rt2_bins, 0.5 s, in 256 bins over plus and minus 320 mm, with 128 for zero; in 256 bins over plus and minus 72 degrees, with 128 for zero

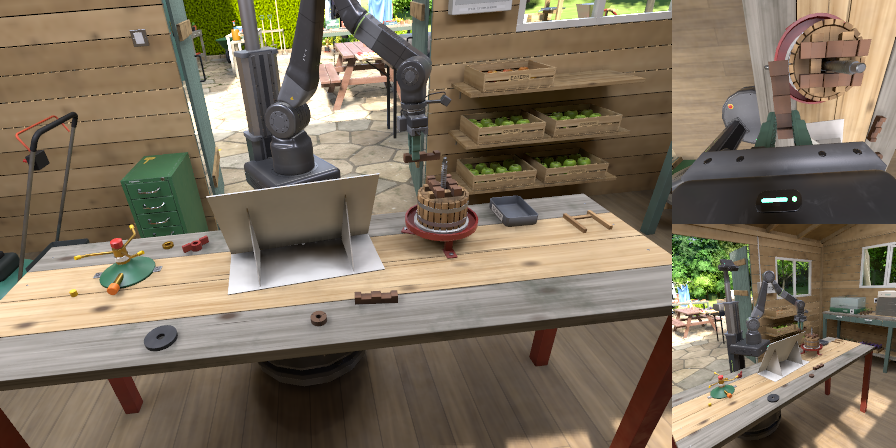R 453 210 239, 1 3 -100, 91 -41 0, 21. Base. Camera 1309 -538 663, -76 42 -50, 52 85 -7

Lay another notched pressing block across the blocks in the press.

0 154 132 119 128 129 125 255 128 128 128
